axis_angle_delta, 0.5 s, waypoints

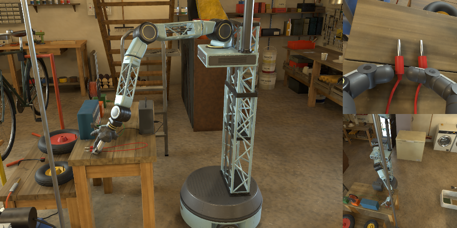R 829 392 9, 61 -7 -79, 6 -99 14, 17, tips 0 -21 158, 30 125 157, 0 19 160, -30 123 158. Base. Camera 488 2017 833, -6 -93 -36, -100 7 -2

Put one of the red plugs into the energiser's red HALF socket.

position: 0.0 0.0 -0.3; rotation: -0.99 0.06 -0.10 0.2; gripper: 0.7; thumb: 0.0 0.5 0.0; index: 0.0 0.0 0.0; middle: 0.0 -0.6 0.0; ring: 0.0 0.3 -0.3
base: 0.0 0.0 0.1
